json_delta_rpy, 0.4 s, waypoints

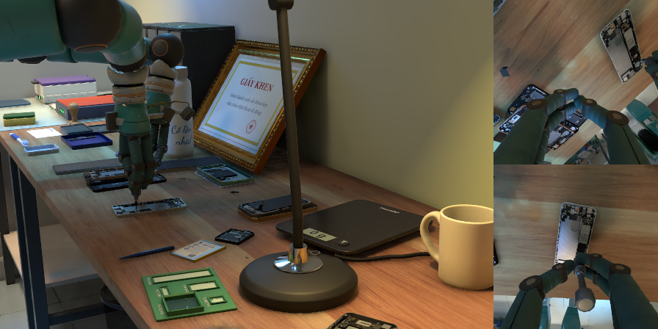R 517 -87 60, 0 0 -100, 12 -99 0, 4, tips 0 -9 145, 12 9 146, -12 13 146. L 580 46 55, -29 -12 -95, -70 -65 29, 0, tips 0 6 145, 12 -4 146, -12 -3 146. Base. Camera 172 -1256 391, 43 87 -25, 90 -45 -2

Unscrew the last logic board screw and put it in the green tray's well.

{"right": {"position": {"x": -0.1, "y": -0.2, "z": -1.5}, "rotation": {"roll": 0.0, "pitch": 0.1, "yaw": 0.0}, "grip": 0.00, "thumb": {"thumb_x": 0.0, "thumb_y": 21.0, "thumb_z": -11.0}, "index": {"index_x": 0.0, "index_y": -11.0, "index_z": -5.0}, "middle": {"middle_x": 0.0, "middle_y": -22.0, "middle_z": -10.0}}, "left": {"position": {"x": 0.1, "y": -0.1, "z": -0.2}, "thumb": {"thumb_x": 0.0, "thumb_y": -1.8, "thumb_z": -0.7}, "index": {"index_x": 0.0, "index_y": 1.5, "index_z": -0.8}, "middle": {"middle_x": 0.0, "middle_y": 1.5, "middle_z": -0.5}}, "base": {"forward": 0.2, "left": 0.0, "turn_left": 0.0}}
